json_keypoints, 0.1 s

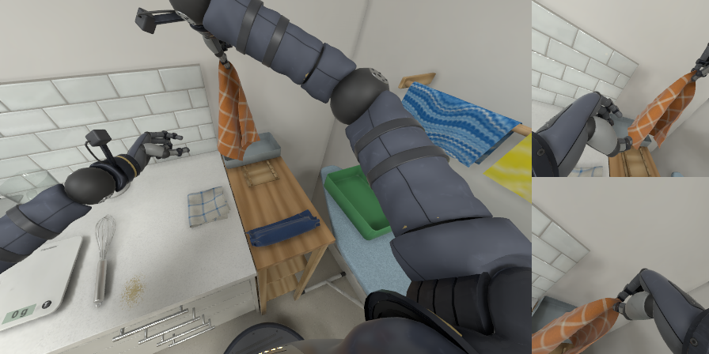R 696 -122 1353, 35 -29 -89, 89 -19 41, 0, tips 14 41 125, 17 51 126, 6 45 63, -10 43 56, -22 41 51. L 618 48 1182, 24 -91 -34, -97 -20 -14, 25, tips 15 -19 124, 15 -75 125, 6 -43 74, -10 -40 66, -21 -39 60. Base. Head -20 46. Camera 126 -28 1494, 66 -24 -72, -34 -94 0
{"right": {"points": [654.4, -87.3, 1460.0, 687.2, -120.3, 1348.9, 705.0, -124.1, 1357.1], "thumb": [13.9, 40.6, 125.1], "index": [16.6, 51.4, 125.6], "middle": [6.4, 44.6, 63.0], "ring": [-9.8, 42.6, 55.6], "little": [-21.7, 41.5, 50.8]}, "left": {"points": [589.5, 157.8, 1222.8, 595.9, 44.0, 1179.2, 639.6, 52.9, 1185.4], "thumb": [15.3, -19.0, 124.3], "index": [14.9, -74.8, 125.0], "middle": [6.2, -43.4, 74.0], "ring": [-9.9, -40.2, 66.3], "little": [-21.2, -38.9, 59.9]}, "base": [0.0, 0.0, 0.000], "head": [-0.350, 0.797]}

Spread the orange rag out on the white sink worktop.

{"right": {"points": [650.5, -87.6, 1459.3, 685.0, -118.8, 1348.2, 703.0, -121.8, 1356.4], "thumb": [17.5, 66.3, 113.9], "index": [21.6, 26.4, 113.9], "middle": [6.4, 44.7, 63.0], "ring": [-10.1, 42.5, 55.7], "little": [-21.4, 41.5, 50.8]}, "left": {"points": [589.5, 160.6, 1220.7, 595.1, 46.4, 1177.6, 639.4, 55.4, 1183.8], "thumb": [15.2, -18.8, 124.3], "index": [15.7, -75.4, 125.1], "middle": [6.2, -43.2, 73.3], "ring": [-9.9, -40.2, 66.4], "little": [-21.4, -38.9, 59.3]}}
